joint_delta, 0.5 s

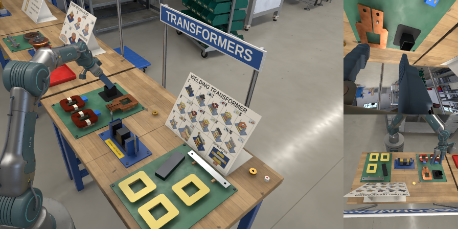R joints -47 32 77 -18 40 55, 579 513 165, 50 25 -83, -10 97 23, 70. Torso joints 35. Base. Camera 124 -666 929, 48 61 -63, 81 -59 4

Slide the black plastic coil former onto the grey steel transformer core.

R417687300293622662500 B500500500
